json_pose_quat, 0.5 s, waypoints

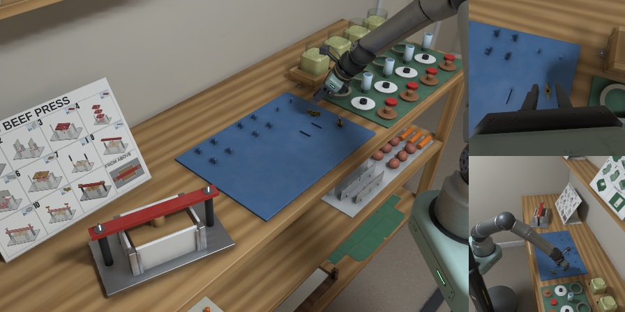R 242 -584 75, 47 -27 -84, -49 -87 0, 33. Base. Camera 624 676 892, -7 -77 -63, -99 10 -1
{"arm": {"position": [0.242, -0.584, 0.075], "rotation": [0.073, 0.927, -0.244, 0.275], "gripper": 0.033}, "base": [0.000, 0.000, 0.000]}

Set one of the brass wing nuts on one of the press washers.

{"arm": {"position": [0.241, -0.584, 0.026], "rotation": [0.072, 0.928, -0.240, 0.276]}}
